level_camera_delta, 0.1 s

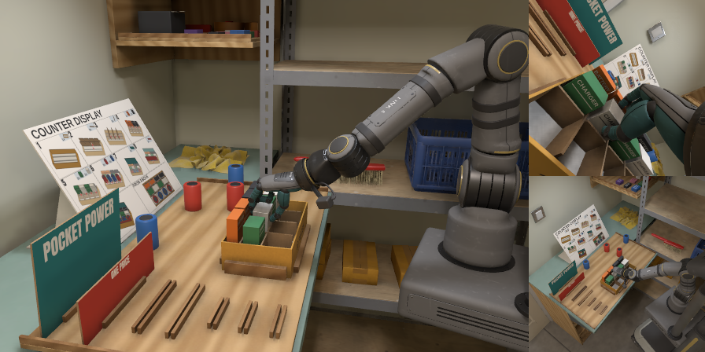R -1 363 839, -29 92 27, -93 -34 16, 18, tips 13 17 104, 13 58 105, 6 38 53. Base. Camera 461, 0 32 95, 100 -1 0

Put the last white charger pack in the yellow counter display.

R500505501500500500485t501512498i501489497m500500500 B500500500
